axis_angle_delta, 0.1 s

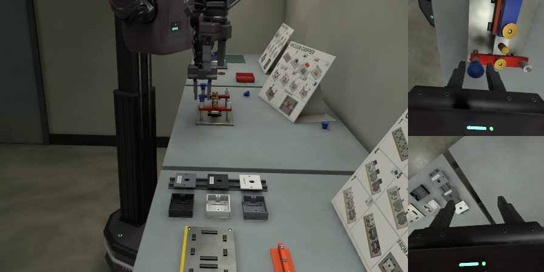R 493 -351 1155, 0 0 -100, -6 100 0, 79. L 279 -61 958, 0 0 -100, 87 49 0, 38. Base. Camera 1085 -1391 1390, -48 80 -36, 85 52 2

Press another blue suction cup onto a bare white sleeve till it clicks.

right position: 0.0 0.0 0.0
left position: -0.1 0.0 0.1; rotation: -0.16 0.97 -0.19 0.1; gripper: 4.3
base: 0.0 0.0 0.0
